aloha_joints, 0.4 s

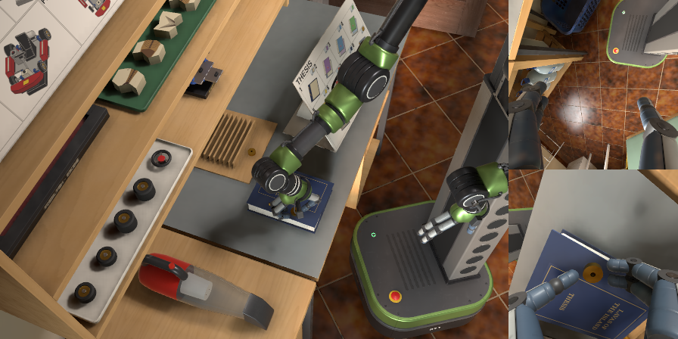R joints -27 33 39 17 -107 26, 511 35 53, 4 1 -100, 100 2 4, 36, tips 0 -27 129, 12 25 130, -12 26 130. L joints 1 -51 132 0 -105 1, 137 223 118, 28 1 -96, -96 -3 -28, 126, tips 0 75 145, 12 -74 147, -12 -74 147. Torso joints 816. Base. Camera 670 798 1485, -4 -55 -84, -98 19 -8
[0.020, -0.897, 2.306, 0.003, -1.825, 0.013, 1.00, 0.000, 0.075, 0.145, 0.012, -0.074, 0.147, -0.012, -0.074, 0.147, -0.477, 0.583, 0.689, 0.294, -1.865, 0.452, 0.28, 0.000, -0.027, 0.129, 0.012, 0.025, 0.130, -0.012, 0.026, 0.130, 0.816, 0.000, 0.000, 0.000]

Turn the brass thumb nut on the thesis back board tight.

[0.018, -0.898, 2.307, 0.004, -1.824, 0.015, 1.00, 0.000, 0.075, 0.145, 0.012, -0.074, 0.147, -0.012, -0.074, 0.147, -0.593, 0.586, 0.686, -0.298, -1.872, -0.469, 0.28, 0.000, -0.027, 0.129, 0.012, 0.025, 0.130, -0.012, 0.026, 0.131, 0.816, 0.000, 0.000, 0.000]
